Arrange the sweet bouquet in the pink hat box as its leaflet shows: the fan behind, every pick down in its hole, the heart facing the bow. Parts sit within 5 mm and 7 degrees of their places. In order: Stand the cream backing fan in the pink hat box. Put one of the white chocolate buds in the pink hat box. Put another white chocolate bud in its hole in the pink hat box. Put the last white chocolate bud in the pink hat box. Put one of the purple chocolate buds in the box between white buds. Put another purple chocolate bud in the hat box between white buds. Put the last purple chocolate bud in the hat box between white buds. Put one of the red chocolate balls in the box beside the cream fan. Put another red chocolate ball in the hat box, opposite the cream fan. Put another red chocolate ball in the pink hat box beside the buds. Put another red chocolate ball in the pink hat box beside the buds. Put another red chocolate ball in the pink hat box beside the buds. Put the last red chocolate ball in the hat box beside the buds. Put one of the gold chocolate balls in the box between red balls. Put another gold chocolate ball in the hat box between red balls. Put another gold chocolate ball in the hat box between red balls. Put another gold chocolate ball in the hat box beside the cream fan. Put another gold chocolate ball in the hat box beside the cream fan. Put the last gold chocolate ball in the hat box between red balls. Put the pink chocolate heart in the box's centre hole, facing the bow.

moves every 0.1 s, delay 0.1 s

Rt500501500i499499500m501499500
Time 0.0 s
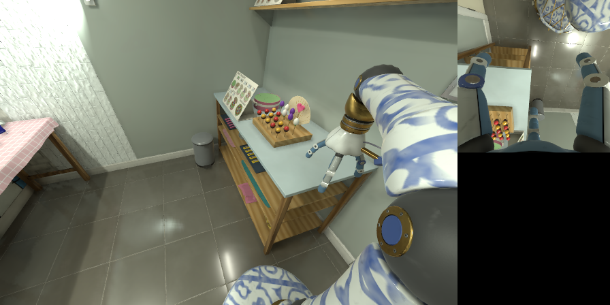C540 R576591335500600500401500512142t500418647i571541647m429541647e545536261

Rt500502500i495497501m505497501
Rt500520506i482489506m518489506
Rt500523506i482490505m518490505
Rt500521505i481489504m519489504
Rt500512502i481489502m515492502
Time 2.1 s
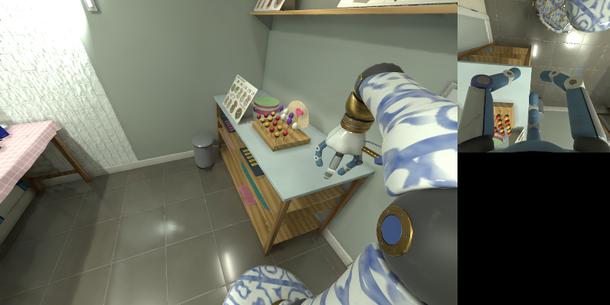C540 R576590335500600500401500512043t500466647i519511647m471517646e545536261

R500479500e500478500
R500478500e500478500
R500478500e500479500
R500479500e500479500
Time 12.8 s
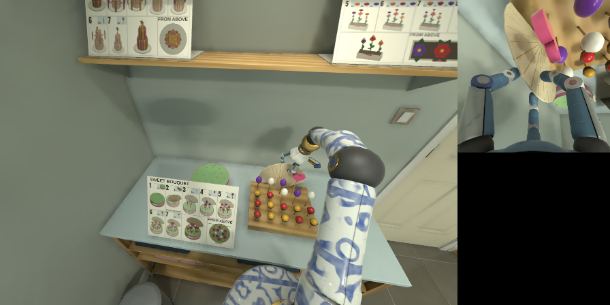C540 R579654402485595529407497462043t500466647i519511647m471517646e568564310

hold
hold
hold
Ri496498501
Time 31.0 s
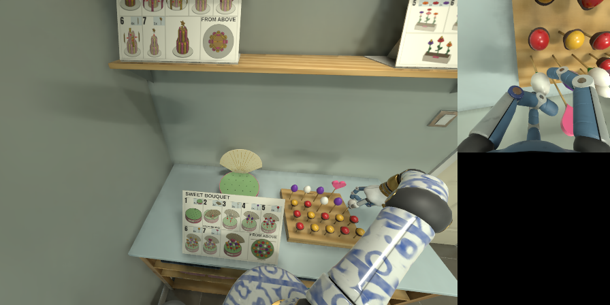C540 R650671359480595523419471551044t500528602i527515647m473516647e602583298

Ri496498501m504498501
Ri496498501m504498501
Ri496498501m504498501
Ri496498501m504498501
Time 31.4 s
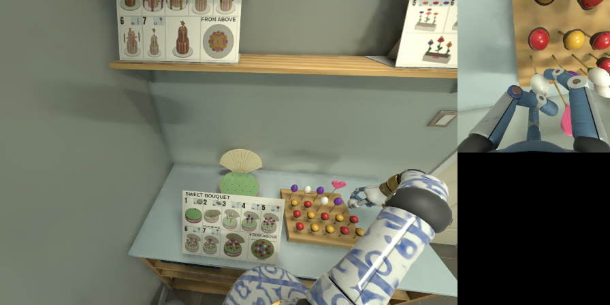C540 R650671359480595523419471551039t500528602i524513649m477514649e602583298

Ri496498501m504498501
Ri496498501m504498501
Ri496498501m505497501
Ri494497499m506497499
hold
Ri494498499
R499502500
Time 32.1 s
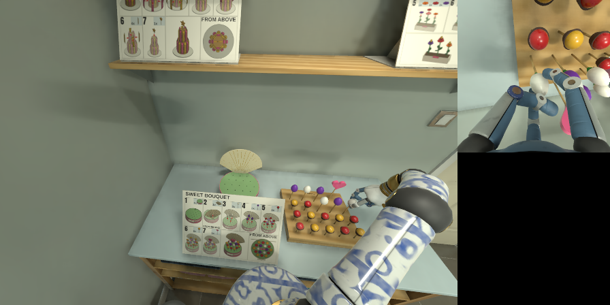C540 R650671359480595523419471551037t500528602i523512651m477512651e603583298

R499500500
R499495500
R499487500
R500477500
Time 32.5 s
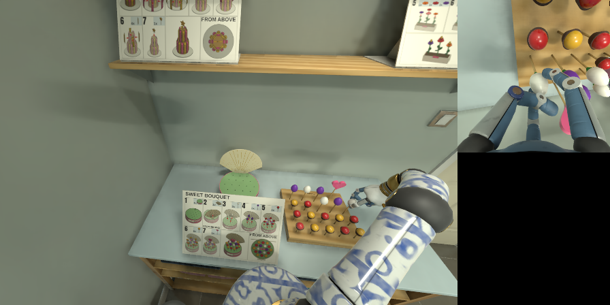C540 R650670359480595523419471551037t500528602i523512651m477511651e602581298

R500468500
R500458500
R500450500500499501500
R500447500
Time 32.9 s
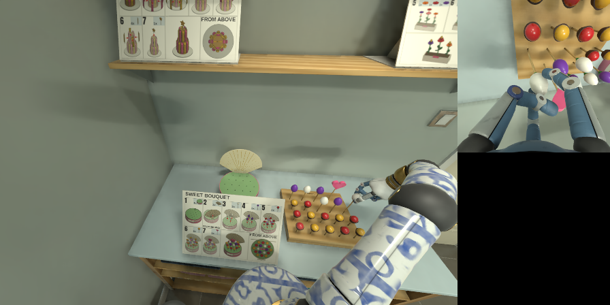C540 R650655359480595523419471551037t500528602i523512651m477511651e599576296

R499448501500499500500
R492452503500498500500
R483460504500497501500
R470468508500496501500e479479501
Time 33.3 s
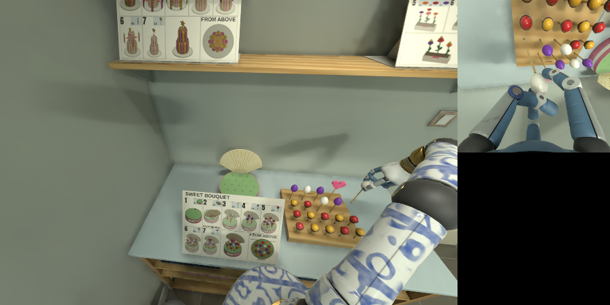C540 R648634360480595523418471549037t500528602i523512651m477511651e596571295

R458475511500495500500
R449482513500494500500
R446489513499494500500
R445495513499494501500
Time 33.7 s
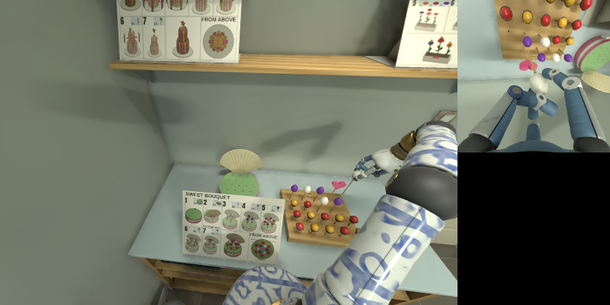C540 R630625364478595522415471543037t500528602i523512651m477511651e584559294

R444498514500493501500
R444500514500493500500
R444500514500493500500
R444500514499492500500
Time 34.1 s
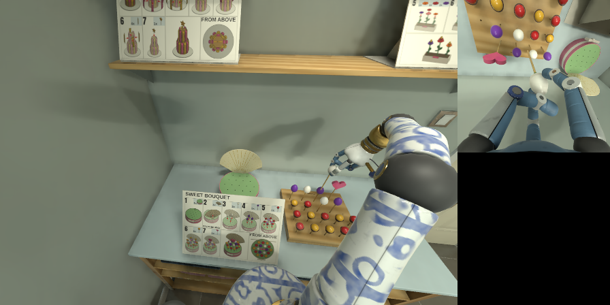C540 R609624369477595520411471536037t500528602i523512651m477511651e575554293

R444500514499492501500
R443501514500492501500
R444501514500492500500
R444500513500493500500
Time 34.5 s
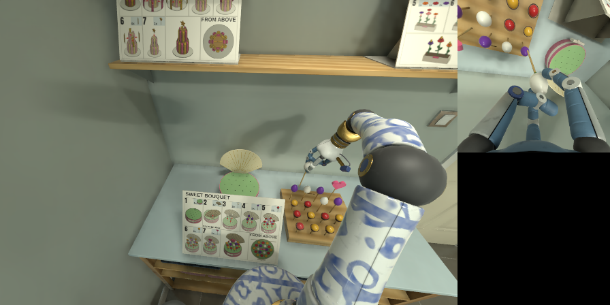C540 R586625375475595516408471526037t500528602i523512651m477511651e566550293

R445500514500493500500
R444500514500493501500
R445500514500493501500
R445502514500493500500
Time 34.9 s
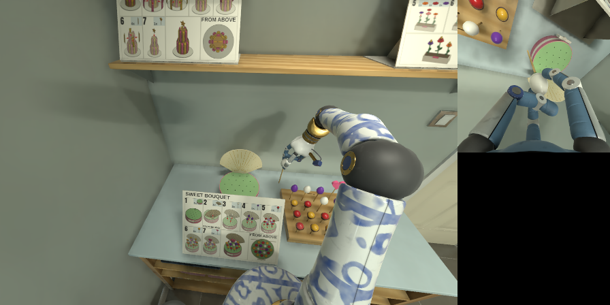C540 R559625382473595513406471516037t500528602i523512651m477511651e558549296

R444504514500494500500
R444508513500495500500
R448513512500495500500
R455521511500496501500
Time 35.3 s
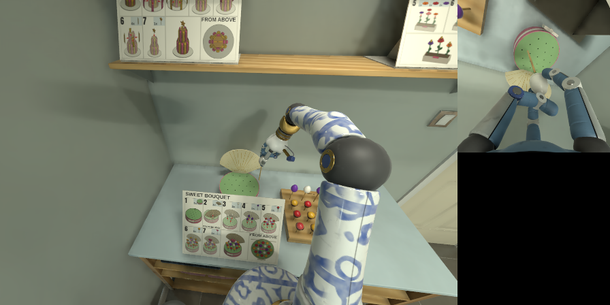C540 R536628387473596510404472507037t500528602i523512651m477511651e551552302

R464528509501497501500
R477533505501498500500
R489532502
R496527501
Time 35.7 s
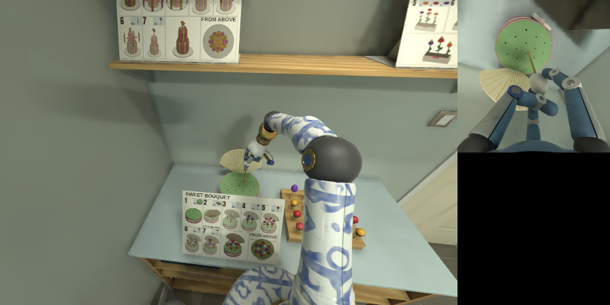C540 R523640390472596509404472503037t500528602i523512651m477511651e548556308

R499520501
R500511500
hold
hold
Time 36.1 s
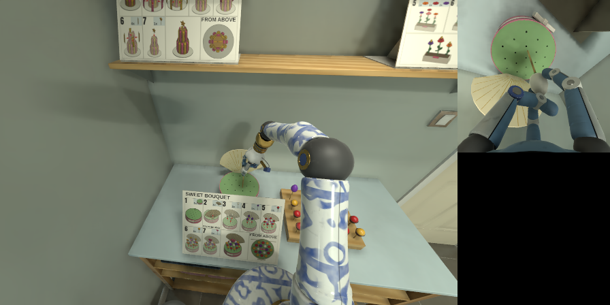C540 R522647391472596509404471503037t500528602i523512651m477511651e548558309

hold
hold
R501502499
R501504498
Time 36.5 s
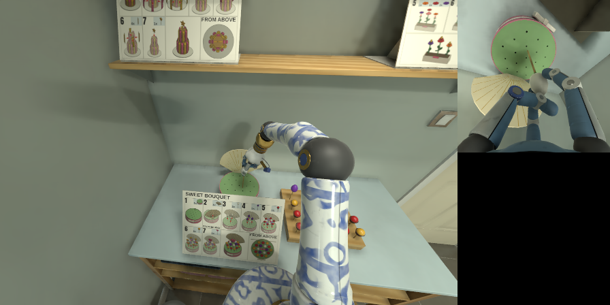C540 R522647391472595510404471503037t500528602i523512651m477511651e548557309

R501505498
R500505498e497501501
R500506499e497501501
R501506499
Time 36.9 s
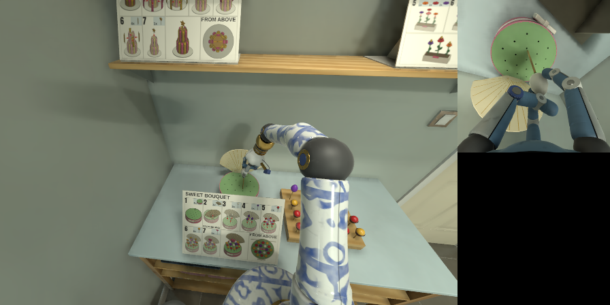C540 R523649390472595509404471503037t500528602i523512651m477511651e548558310

R501505500
R500505500
R500506500
R500506499
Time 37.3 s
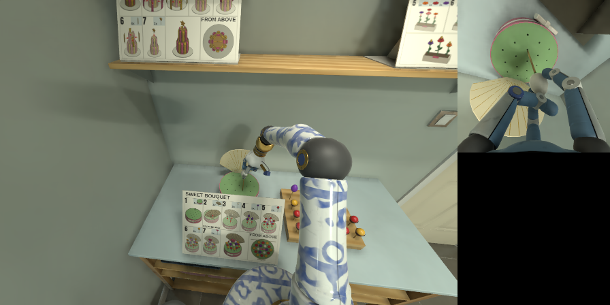C540 R523652390472595509404471503037t500528602i523512651m477511651e548558310

R500506499
R500505500
R500505500
R500505500
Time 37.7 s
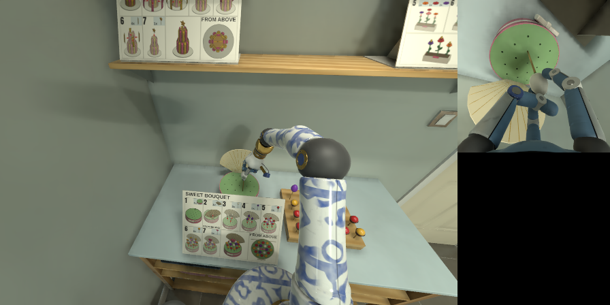C540 R523654390472595509404471503037t500528602i523512651m477511651e548559311

R500506500
R500506500
R500506500
R500506500
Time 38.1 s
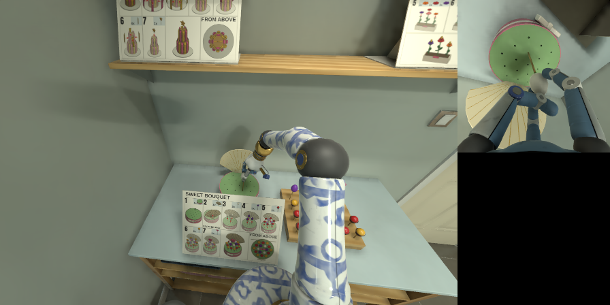C540 R523657390472595509404471503037t500528602i523512651m477511651e548560312

R500506500
R500505500
R500505500
R500505500
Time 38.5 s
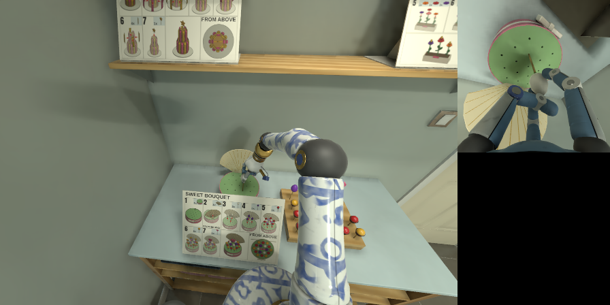C540 R523659390472595509404471503037t500528602i523512651m477511651e548561313

R500506500
R500505499
R500503499
hold
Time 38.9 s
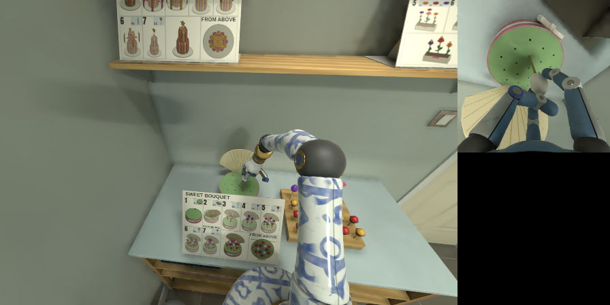C540 R523661390472595510404471503037t500528602i523512651m477511651e548562313

hold
R500500500
Ri506503500m494503500
Rm495503500
hold
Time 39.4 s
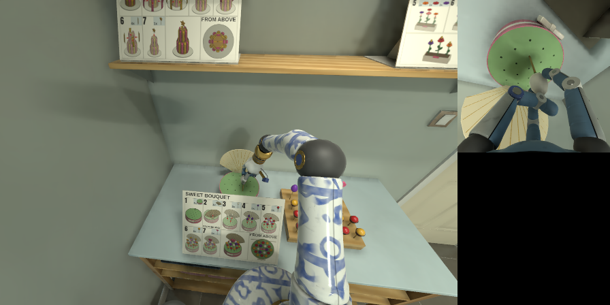C540 R523661390472595510404471503038t500528602i523512651m477511651e548562314

Ri504503499m496503499
Ri504503499m497503499
Ri503503499m497504499
Ri503503499m497503499
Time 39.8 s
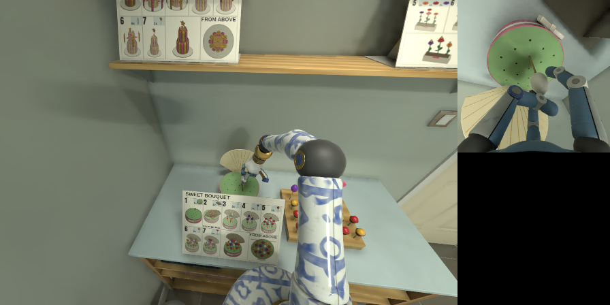C540 R523661390472595510404471503047t500528602i530516650m471515650e548562314

hold
Ri501501498m499501498
hold
Ri499500498m501500498
Ri498499498m502499499
hold
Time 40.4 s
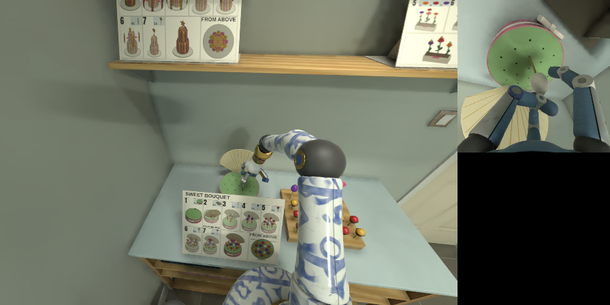C540 R523661390472595510404471503049t500528602i530517647m470517647e548562314

R500498500
R500491500
R501483500
R506478499500500499500
R512478498500500498500
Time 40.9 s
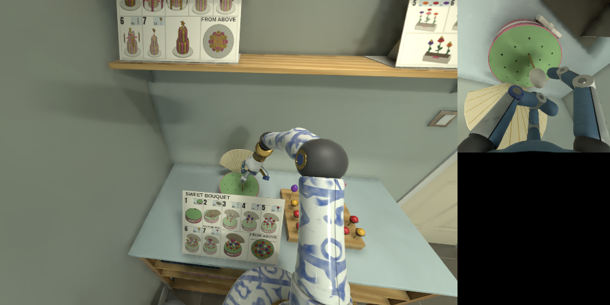C540 R524656390472596510404472503048t500528602i529517646m471517647e548559311

R523484497500500496500
R533490496500499494500
R543496495500499491500
R550498493500500489500
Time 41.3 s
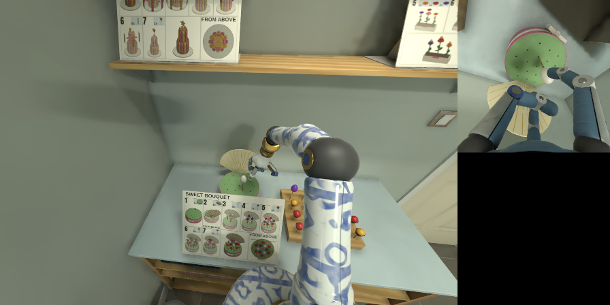C540 R537651388480598510402480503048t500528602i529517646m471517647e550556308

R552501492500500487500
R553503493500500486500
R554503493500500485500
R554503493500499485500
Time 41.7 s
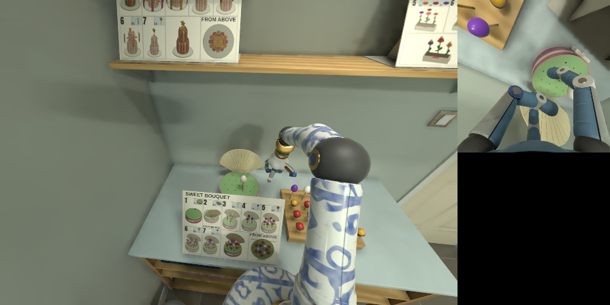C540 R559652385499599510400498503048t500528602i529517646m471517647e552555306

R553504492500499485500
R553505492499500485500
R552505493500500486500
R548506494500500488500e500503504
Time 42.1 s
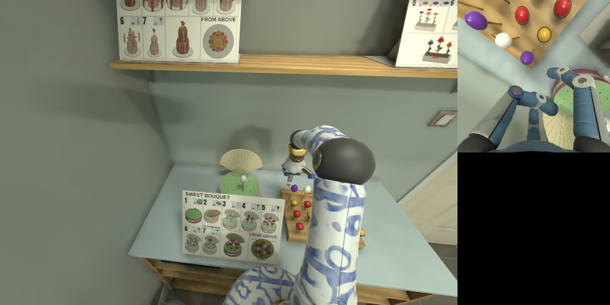C540 R582654382518598510402518502048t500528602i529517646m471517647e554555305

R542506495500500490500
R534505496500500493500
R526505497500500495500
R518504497500500497500
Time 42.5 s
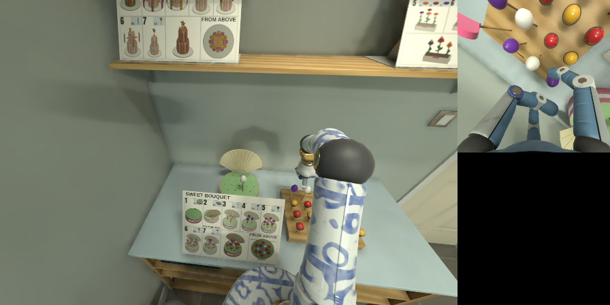C540 R597656380528596510404528502048t500528602i529517646m471517647e555557307

R509502499
hold
R500500500
hold
R500501500
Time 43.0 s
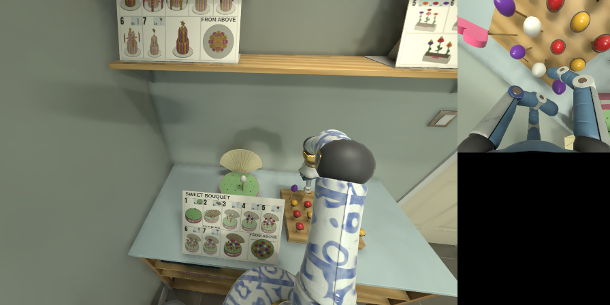C540 R599657380529595510404529502048t500528602i529517646m471517647e556557308

R502506500
R504512501501500499500
R506517501
R506520501
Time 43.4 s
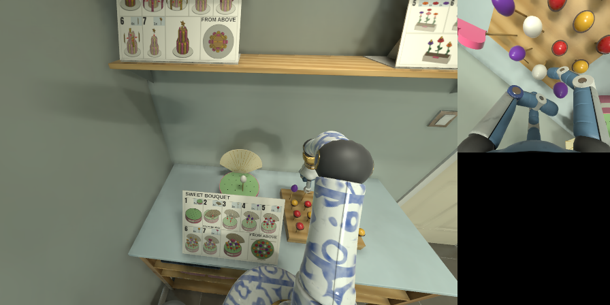C540 R601660380530595510405530502048t500528602i529517646m471517647e556558309

R506519502
R505517502
R503513502
R502509500
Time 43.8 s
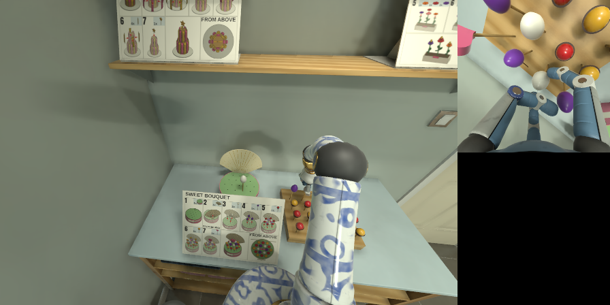C540 R603668381530595510405530502048t500528602i529517646m471517647e558563313

R502504500
R501501500
hold
hold
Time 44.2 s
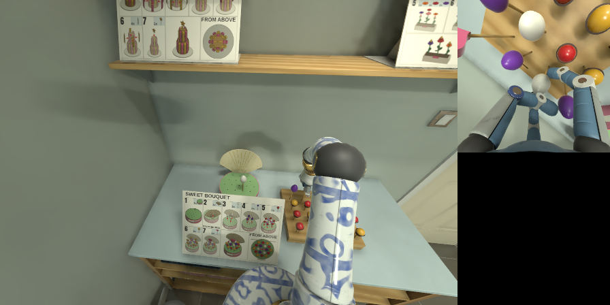C540 R603669381530595510405530502048t500528602i529517646m471517647e559563313

Ri496498501m505497501
Rm504498501
Ri496498501m504498501
Ri496498501m504498501
Ri496498501m504498501
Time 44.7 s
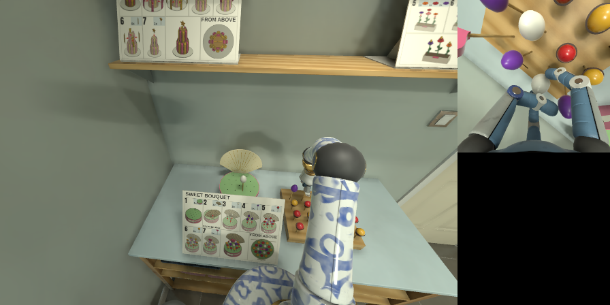C540 R603669381530595510405530502042t500528602i525515648m475515648e559563313

Ri496498501m504498501
Ri496497501m505497500
Rm505497500
Ri496498501m505497500
Ri495498500m506497499
Ri494499500
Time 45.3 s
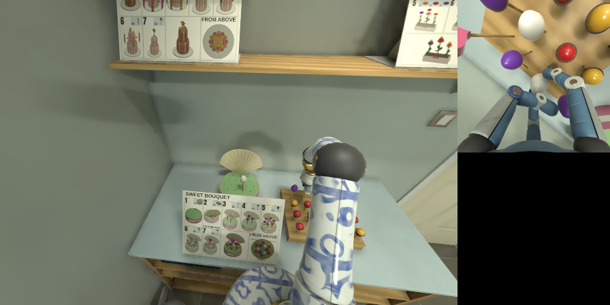C540 R603669381530595510405530502038t500528602i523512650m478512650e559563313

hold
Rm506498499
R500501500
R499500500
R499495500
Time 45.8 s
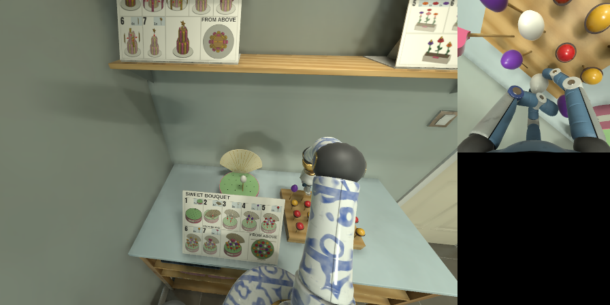C540 R603669381530595510405530502037t500528602i523512651m477512651e559563313

R500488500
R500478500
R500470500
R500462501
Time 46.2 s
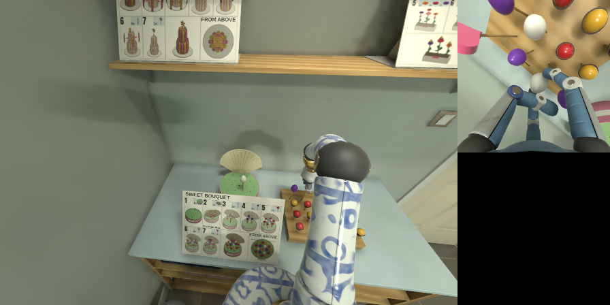C540 R603661381530595511405530502037t500528602i523512651m478511651e558560310

R500455501
R500450500
R499448500
R494452502500499500500
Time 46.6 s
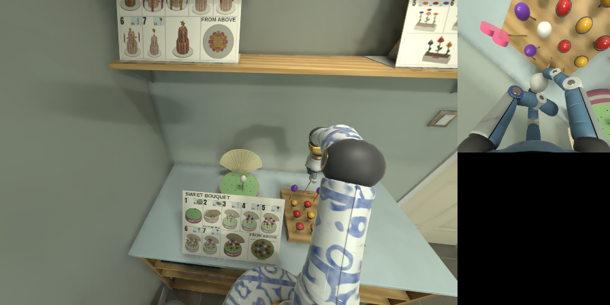C540 R603641381530595511405530502037t500528602i523512651m478511651e557554303

R486458504
R474464506499498500500
R463469508499498499500
R454477509500498499500
